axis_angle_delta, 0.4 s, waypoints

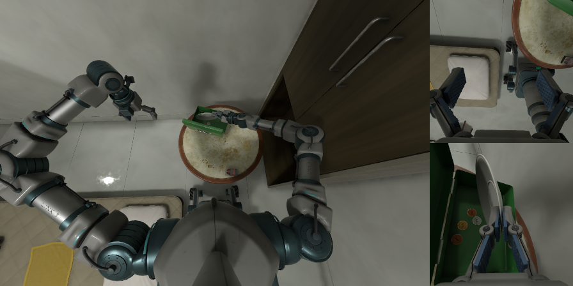R 675 -29 676, 53 69 -49, 83 -31 47, 3. L 508 280 936, 0 0 -100, 0 -100 0, 96. Camera 180 -2 1460, 36 -2 -93, -6 -100 0

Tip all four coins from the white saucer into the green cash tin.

right position: -0.1 2.2 7.7; rotation: 0.68 0.55 -0.49 13.3; gripper: 0.0
left position: 0.0 0.0 0.0; rotation: 0.39 -0.92 0.02 0.1
